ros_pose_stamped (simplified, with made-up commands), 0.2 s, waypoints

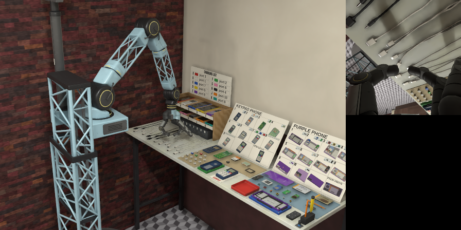R 596 76 63, -8 -13 -99, 85 -53 0, 20, tips 0 -23 158, 30 125 157, 0 21 160, -30 124 158. Camera -783 -1841 1063, 55 76 -34, 81 -58 1
pose: {position: {x: 0.5960, y: 0.0762, z: 0.0633}, orientation: {x: 0.871, y: 0.486, z: -0.065, w: 0.036}}
gripper: {position: 0.0205}
thumb: {thumb_x: 0.0000, thumb_y: -0.0227, thumb_z: 0.1578}
index: {index_x: 0.0303, index_y: 0.1250, index_z: 0.1567}
middle: {middle_x: 0.0000, middle_y: 0.0210, middle_z: 0.1603}
ring: {ring_x: -0.0303, ring_y: 0.1238, ring_z: 0.1579}

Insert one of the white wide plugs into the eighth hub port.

pose: {position: {x: 0.5810, y: 0.0715, z: 0.0488}, orientation: {x: 0.930, y: 0.358, z: -0.069, w: 0.052}}
gripper: {position: 0.0207}
thumb: {thumb_x: 0.0000, thumb_y: -0.0229, thumb_z: 0.1579}
index: {index_x: 0.0303, index_y: 0.1250, index_z: 0.1569}
middle: {middle_x: 0.0000, middle_y: 0.0211, middle_z: 0.1603}
ring: {ring_x: -0.0303, ring_y: 0.1246, ring_z: 0.1573}
